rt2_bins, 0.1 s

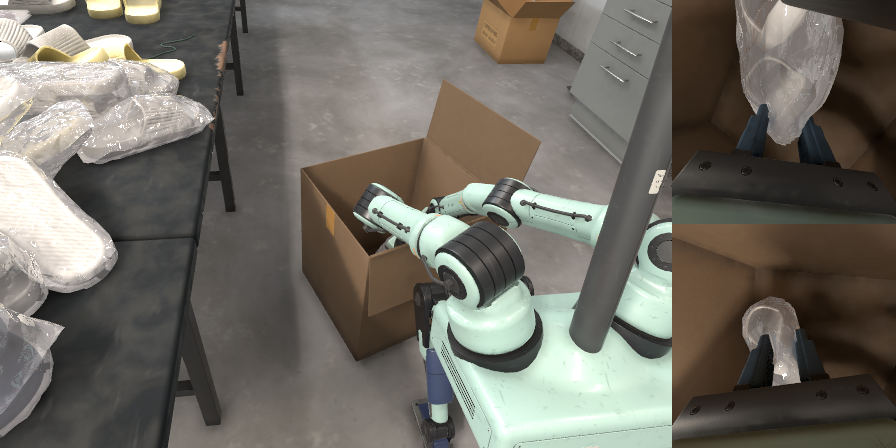R 531 15 233, 45 1 -90, -71 -60 -36, 30. L 461 118 193, 44 2 -90, -71 -60 -36, 38. Camera -508 471 1232, 74 -12 -66, -12 -99 4

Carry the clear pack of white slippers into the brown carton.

0 128 128 128 128 128 128 66 128 128 128 128 128 127 45
